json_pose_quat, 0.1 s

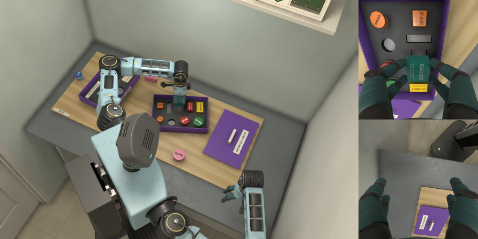R 382 -237 200, 0 0 -100, -69 72 0, 112, tips 19 -66 131, 19 66 131, -19 66 131, -19 -66 131. L 448 345 111, 0 -1 -100, 54 84 -1, 38, tips 19 27 131, 19 -27 130, -19 -27 131, -19 27 131. Base. Camera -90 -475 1555, 28 43 -86, 86 -50 3
{"right": {"position": [0.382, -0.237, 0.200], "rotation": [0.001, 0.374, -0.927, 0.000], "gripper": 0.112, "thumb": [0.019, -0.066, 0.131], "index": [0.019, 0.066, 0.131], "middle": [-0.019, 0.066, 0.131], "ring": [-0.019, -0.066, 0.131]}, "left": {"position": [0.448, 0.345, 0.111], "rotation": [0.002, 0.281, 0.960, -0.005], "gripper": 0.038, "thumb": [0.019, 0.027, 0.131], "index": [0.019, -0.027, 0.130], "middle": [-0.019, -0.027, 0.131], "ring": [-0.019, 0.027, 0.131]}, "base": [0.000, 0.000, 0.000]}

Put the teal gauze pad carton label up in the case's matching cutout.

{"left": {"position": [0.448, 0.346, 0.106], "rotation": [0.003, 0.281, 0.960, -0.002], "gripper": 0.024, "thumb": [0.019, 0.019, 0.129], "index": [0.019, -0.015, 0.128], "middle": [-0.019, -0.014, 0.127], "ring": [-0.019, 0.014, 0.127]}}
